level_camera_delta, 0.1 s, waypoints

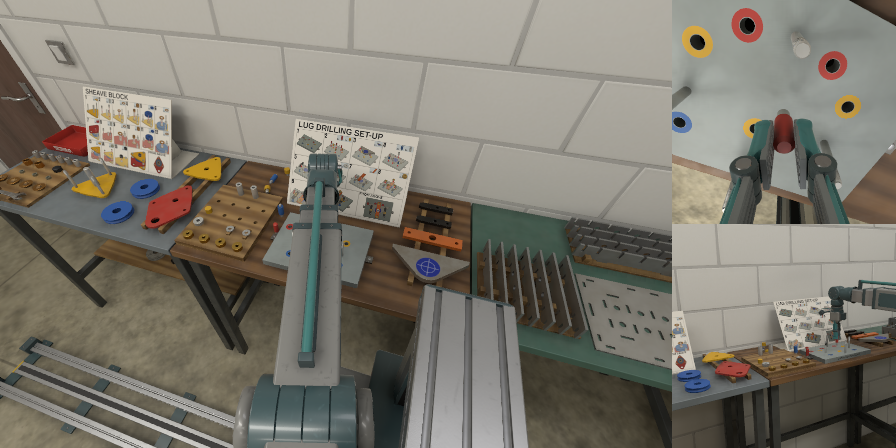R -33 694 651, 0 100 0, 99 0 16, 15. Base. Camera 786, 0 72 70, 100 0 0

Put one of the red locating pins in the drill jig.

R537513542500505499493
